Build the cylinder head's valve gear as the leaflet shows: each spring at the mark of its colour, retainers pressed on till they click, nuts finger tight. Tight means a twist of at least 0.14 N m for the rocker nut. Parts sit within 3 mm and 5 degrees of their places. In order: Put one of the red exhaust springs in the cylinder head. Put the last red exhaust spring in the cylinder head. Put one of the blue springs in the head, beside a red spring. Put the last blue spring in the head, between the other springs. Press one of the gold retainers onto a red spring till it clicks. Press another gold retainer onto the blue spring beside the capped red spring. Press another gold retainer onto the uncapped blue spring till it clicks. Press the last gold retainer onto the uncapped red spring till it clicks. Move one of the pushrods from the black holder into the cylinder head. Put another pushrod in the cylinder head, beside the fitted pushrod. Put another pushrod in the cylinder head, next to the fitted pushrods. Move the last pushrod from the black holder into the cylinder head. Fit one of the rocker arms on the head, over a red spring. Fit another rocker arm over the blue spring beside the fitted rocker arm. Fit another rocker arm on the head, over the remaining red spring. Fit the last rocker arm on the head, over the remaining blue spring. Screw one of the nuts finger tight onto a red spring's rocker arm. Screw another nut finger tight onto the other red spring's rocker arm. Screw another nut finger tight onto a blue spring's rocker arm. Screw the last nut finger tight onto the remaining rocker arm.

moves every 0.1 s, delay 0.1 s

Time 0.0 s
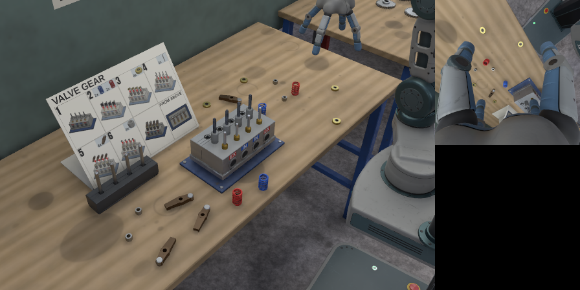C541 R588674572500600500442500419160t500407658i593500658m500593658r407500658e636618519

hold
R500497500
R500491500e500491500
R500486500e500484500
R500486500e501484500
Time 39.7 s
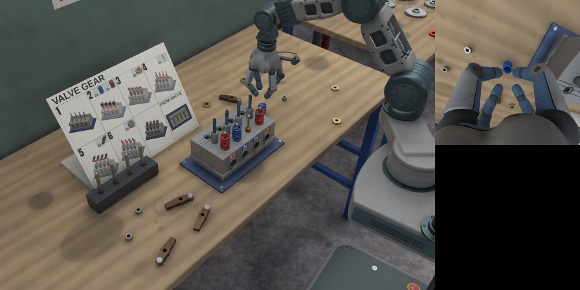C541 R539721568500600500408500461035t500473657i527500657m500527657r473500658e596627534

R500521500m500502500
R500524500
R500523500
R500520500
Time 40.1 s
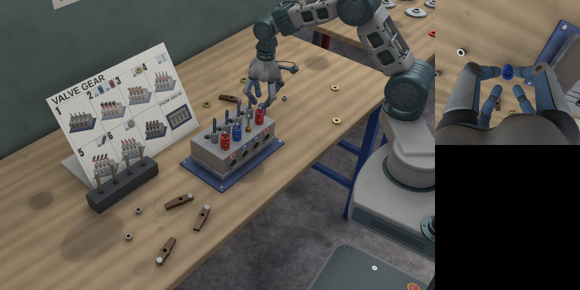C541 R539730568500600500408500461040t500470657i530500657m500530657r470500658e594630535

R500514500
R500509500
R500504500
hold
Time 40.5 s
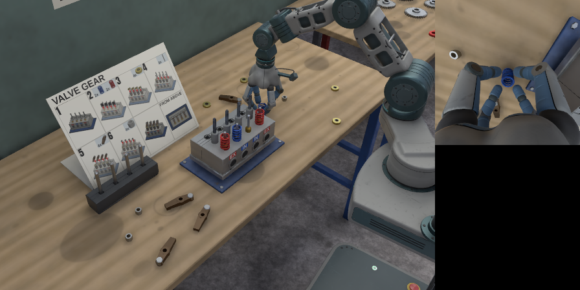C541 R539736568500600500408500461040t500470657i530500657m500530657r470500658e592632537

hold
Rt500505500i495500500m500495500r506500500
hold
hold
Rt500505500i495500500m500495500r506500500
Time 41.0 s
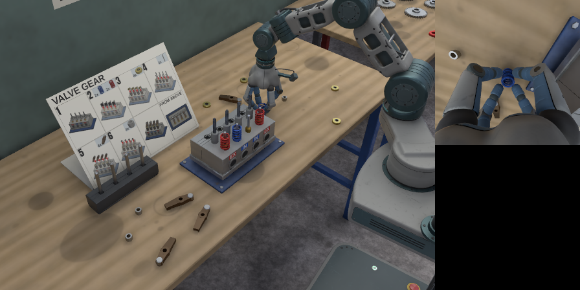C541 R539736568500600500408500461032t500475657i526500657m500525657r475500658e592632537

Rt500505500i495500500m500495500r506500500
Ri495500500m500495500r506500500
Rt500501500i499500500m500499500r502500499
Rt500504498i493500497m500494497r507500496
Rt500508496i487500494m500488494r513500493
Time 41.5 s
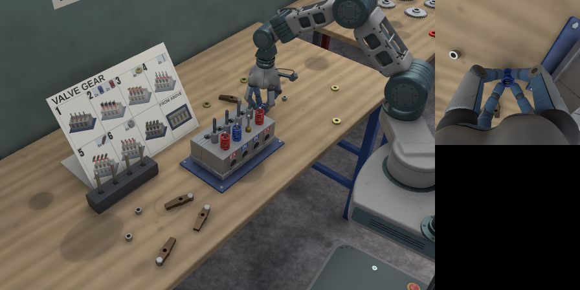C541 R539736568500600500408500461026t500478658i523500658m500523658r478500659e592632536

Rt500510495i484500492m500484492r516500492
hold
Rm500486493
hold
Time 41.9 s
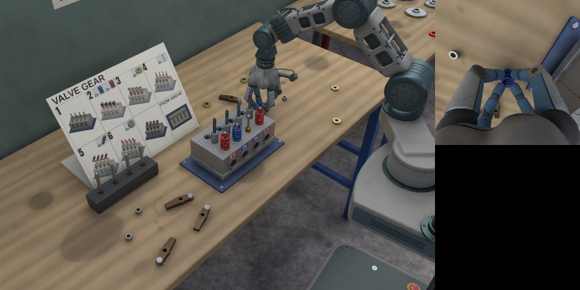C541 R539736568500600500408500461024t500479657i522500657m500522657r479500657e592632537

hold
R500492499
R500482498
R498469494
R496460489
